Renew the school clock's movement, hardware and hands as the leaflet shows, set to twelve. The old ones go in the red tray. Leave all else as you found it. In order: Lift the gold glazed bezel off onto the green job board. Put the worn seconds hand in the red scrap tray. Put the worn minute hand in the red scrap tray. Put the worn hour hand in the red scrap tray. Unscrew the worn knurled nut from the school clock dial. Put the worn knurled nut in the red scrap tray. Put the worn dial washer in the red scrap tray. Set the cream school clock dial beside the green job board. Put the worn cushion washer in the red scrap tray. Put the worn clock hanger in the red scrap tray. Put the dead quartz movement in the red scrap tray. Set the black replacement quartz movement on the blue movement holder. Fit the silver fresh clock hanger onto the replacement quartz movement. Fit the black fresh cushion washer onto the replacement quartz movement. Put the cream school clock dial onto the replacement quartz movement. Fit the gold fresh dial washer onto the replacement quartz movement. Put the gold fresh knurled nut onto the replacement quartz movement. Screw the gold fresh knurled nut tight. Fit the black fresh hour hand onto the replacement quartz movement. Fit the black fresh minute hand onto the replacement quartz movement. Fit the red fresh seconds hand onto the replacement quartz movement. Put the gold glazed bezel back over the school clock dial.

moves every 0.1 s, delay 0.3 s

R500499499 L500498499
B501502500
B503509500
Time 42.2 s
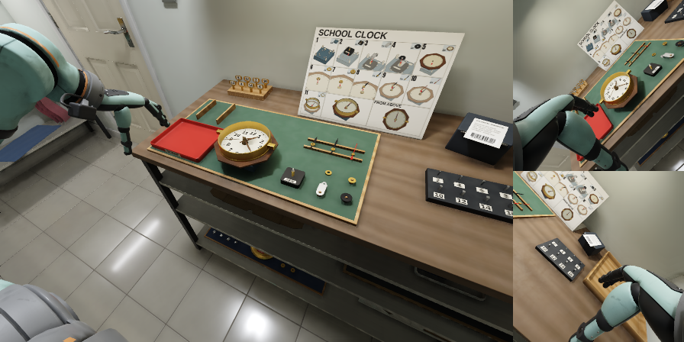C546 R628574282500600500548500588081t513490603i518589604m503590605e625530187 L438564341500600500453500412081t513510603i518411604m503411605e376556281 E529537

B507517500
L496501502 B510525500
B513533500
B516540500
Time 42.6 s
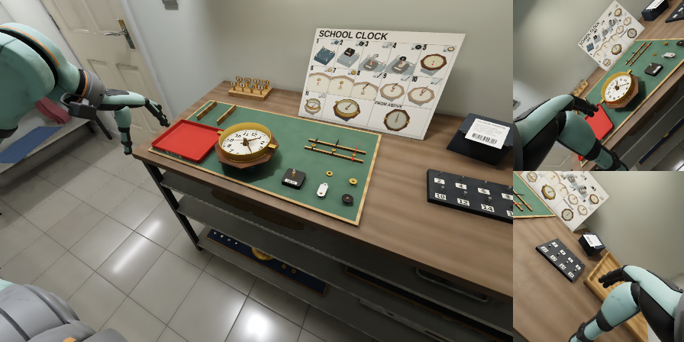C546 R628575283499600500548500588081t513490603i518589604m503590605e624530188 L438564342500600500453500412081t513510603i518411604m503411605e376556281 E529537

B519547500
B521552500
B523556500
R498498500 B524560500
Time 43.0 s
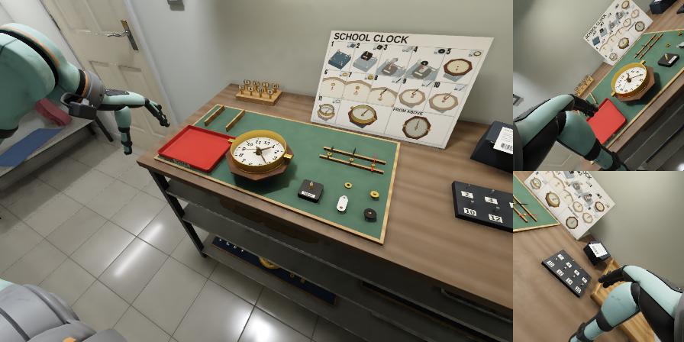C546 R628574283500600500547500588081t513490603i518589604m503590605e625530188 L438564342500600500453500412081t513510603i518411604m503411605e376556282 E529537

B525563500
B526563500
B526563500
B524562500
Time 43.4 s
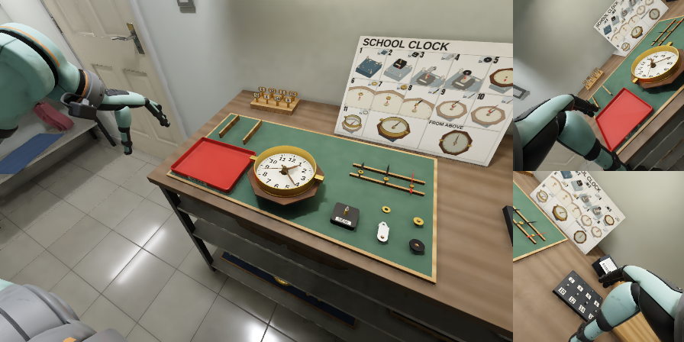C546 R628574282500600500548500588081t513490603i518589604m503590605e627530185 L438564342500600500453500412081t513510603i518411604m503411605e378556278 E529537

B523559500
B523555500
B521551500
L502498498 B518546500
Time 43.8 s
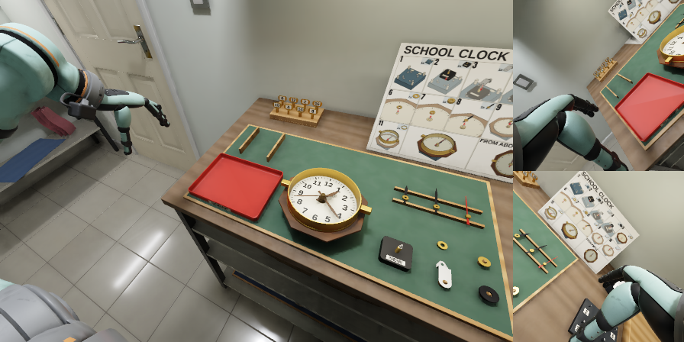C546 R628574282500600500548500588081t513490603i518589604m503590605e627530184 L438564341500600499453500412081t513510603i518411604m503411605e379556278 E529537

B515539500
B513531500
B510523500
B506515500
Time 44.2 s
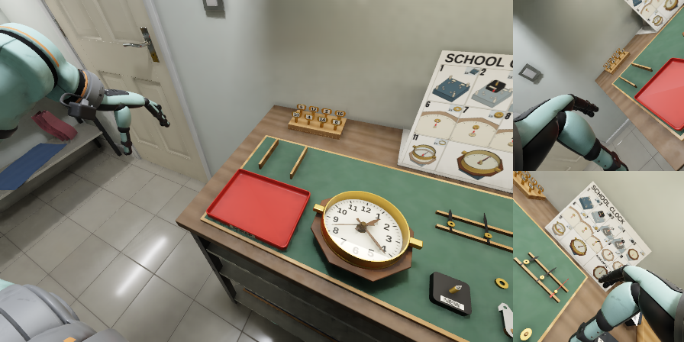C546 R628574282500600500548500588081t513490603i518589604m503590605e627529184 L439565341501600499453500412081t513510603i518411604m503411605e378556278 E529537

B503507500
hold
hold
hold
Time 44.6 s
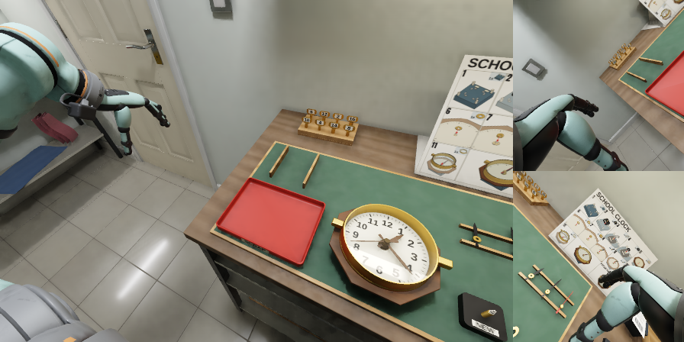C546 R628574282500600500548500588081t513490603i518589604m503590605e626529185 L439565341501600499453500412081t513510603i518411604m503411605e377555279 E529537

hold
E499500
E486504
E459511
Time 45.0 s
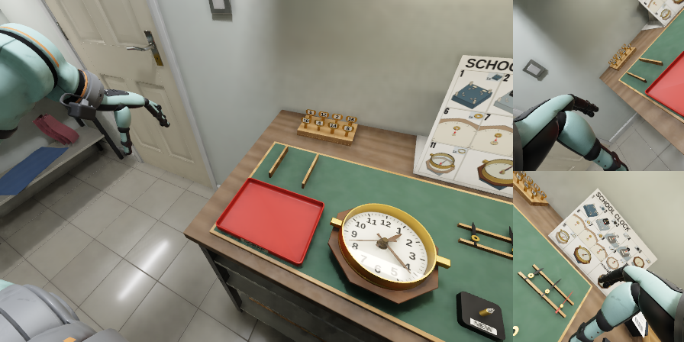C546 R628574282500600500548500588081t513490603i518589604m503590605e625530187 L438564341500600500453500412081t513510603i518411604m503411605e376556281 E529537

E426520
E402527
E395529
E408525
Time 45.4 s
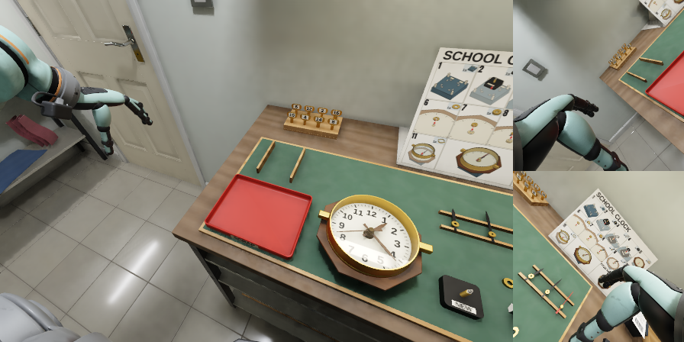C548 R622573295500600500539500592081t513490603i518589604m503590605e628529200 L428564335501600500461500408081t513510603i518411604m503411605e372555269 E523538

E439516
hold
hold
hold
